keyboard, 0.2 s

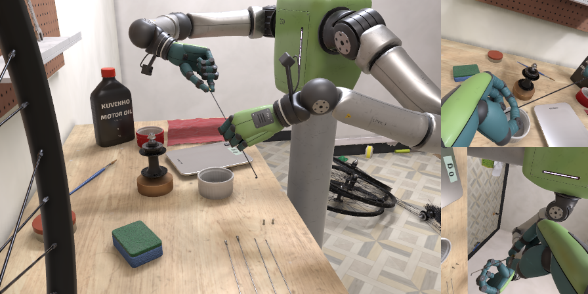R -31 227 932, 42 53 -74, 85 5 52, 0, tips 15 39 124, 16 55 126, 6 44 72, -10 41 63, -21 40 58. L 24 310 822, -38 64 67, 88 1 48, 0, tips 18 -39 106, 19 -51 108, 7 -44 68, -10 -42 60, -22 -40 54. Camera 469, 0 38 92, 100 0 0

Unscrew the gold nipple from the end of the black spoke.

R> s1 k11 q13 j19
